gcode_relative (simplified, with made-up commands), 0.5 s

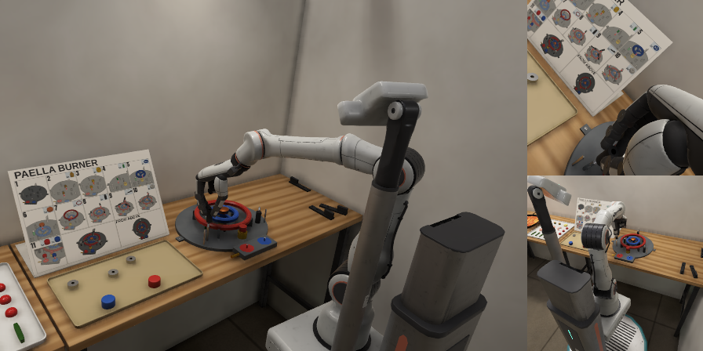R 524 201 130, 1 1 -100, 89 45 1, 7, tips 21 51 177, 34 78 179, 8 80 177, -15 61 79, -31 59 72. Base. Camera -480 796 760, 72 -57 -39, -58 -81 12

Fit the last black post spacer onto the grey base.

G91 G1 X0.1 Y0.3 Z-10.4 A1.5 B-0.5 C0.0 S0.0
M100 (middle) 0.3 1.1 0.4
